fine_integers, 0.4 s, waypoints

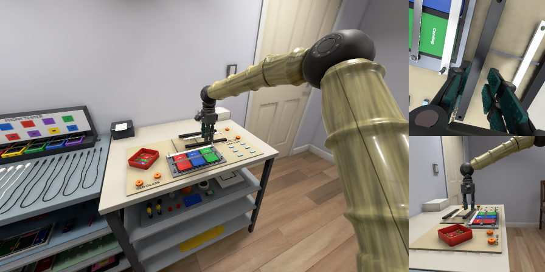R 868 -58 59, -1 3 -100, 94 34 0, 30. Camera 141 -4 475, 87 -4 -50, -5 -100 0
86762,-5768,5882,-17870,-25506,-308,3040

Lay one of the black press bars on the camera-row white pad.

88015,-10754,3950,-18124,-25378,-192,3383
